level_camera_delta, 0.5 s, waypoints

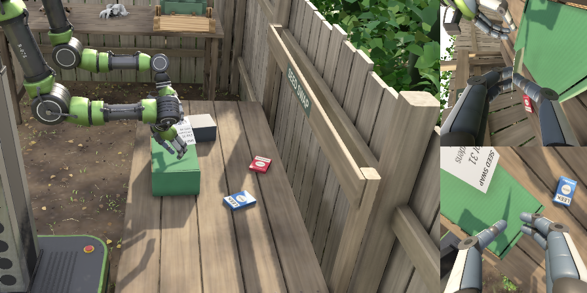R -102 886 1389, 34 91 24, 80 -14 -59, 21, tips 0 -20 145, 12 19 147, -12 19 147. L -108 843 1558, 44 42 -79, -20 91 37, 0, tips 0 5 145, 12 -7 146, -12 -6 146. Base. Camera 1048, 3 52 85, 100 -6 0

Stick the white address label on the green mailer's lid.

R500500500500500500501t500500500i500500500m500501501 L486501449500540500500t500481489i500514493m500516492
